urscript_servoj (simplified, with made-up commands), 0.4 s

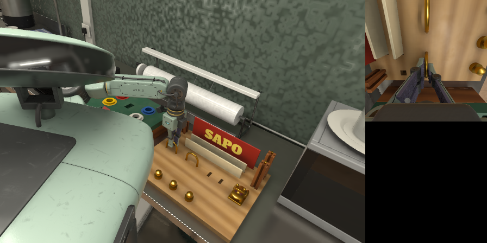R joints -38 108 72 120 -115 -95 32, 570 -173 64, 0 -1 -100, -88 47 0, 6. Torso joints 617. Base. Camera -147 -266 704, 80 7 -59, 16 -98 11
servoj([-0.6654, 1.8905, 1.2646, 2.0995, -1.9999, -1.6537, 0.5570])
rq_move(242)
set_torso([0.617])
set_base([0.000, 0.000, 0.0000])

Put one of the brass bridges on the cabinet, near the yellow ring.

servoj([-0.6636, 1.9205, 1.1946, 2.0448, -2.0604, -1.7189, 0.5724])
rq_move(254)
